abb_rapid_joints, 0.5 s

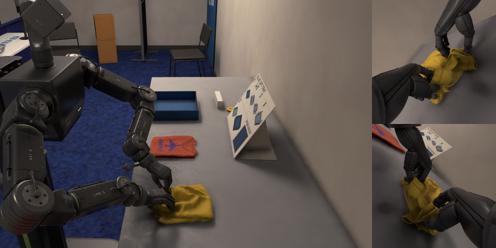R joints 47 67 -87 120 3 -29 67, 449 -188 36, 24 13 -96, 83 49 27, 34, tips 13 19 105, 17 66 106, 3 66 105, -11 66 103, -24 67 93. L joints 60 16 -100 105 10 -69 83, 447 -81 28, 16 -7 -98, -90 40 -17, 0, tips 18 -45 101, 24 -50 105, 4 -30 101, -10 -38 102, -23 -40 92. Torso joints 744. Base. Camera 551 -1034 808, -2 89 -46, 100 3 1
T_ROB_R: MoveAbsJ [46.8,67.4,-86.8,120.2,2.9,-29.4,67.1], vmax, fine, tool0;
T_ROB_R: g_MoveTo 34.0;
T_ROB_R: Set_thumb [13.1,19.4,105.4];
T_ROB_R: Set_index [17.4,66.0,105.9];
T_ROB_R: Set_middle [3.1,66.1,105.4];
T_ROB_R: Set_ring [-10.7,65.8,102.9];
T_ROB_R: Set_little [-24.2,66.5,92.6];
T_ROB_L: MoveAbsJ [60.2,16.0,-100.4,104.6,9.6,-69.4,83.3], vmax, fine, tool0;
T_ROB_L: g_MoveTo 0.0;
T_ROB_L: Set_thumb [17.7,-44.9,101.3];
T_ROB_L: Set_index [23.7,-50.2,104.9];
T_ROB_L: Set_middle [4.3,-30.2,100.6];
T_ROB_L: Set_ring [-10.3,-38.2,102.3];
T_ROB_L: Set_little [-22.9,-39.9,91.7];
Set_torso [743.8];
Set_base [0.0,0.0,0.0];

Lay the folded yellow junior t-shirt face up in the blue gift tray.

T_ROB_R: MoveAbsJ [43.1,68.9,-84.2,121.6,-3.3,-28.6,70.9], vmax, fine, tool0;
T_ROB_R: g_MoveTo 50.3;
T_ROB_R: Set_thumb [13.1,7.4,104.4];
T_ROB_R: Set_index [17.4,71.0,105.9];
T_ROB_R: Set_middle [3.1,70.9,105.5];
T_ROB_R: Set_ring [-10.7,71.1,102.3];
T_ROB_R: Set_little [-23.1,71.6,92.1];
T_ROB_L: Set_thumb [18.0,-71.5,81.6];
T_ROB_L: Set_index [16.7,-30.7,96.5];
T_ROB_L: Set_middle [4.9,-27.2,98.7];
T_ROB_L: Set_little [-22.7,-40.6,91.6];
Set_base [0.2,0.0,0.0];
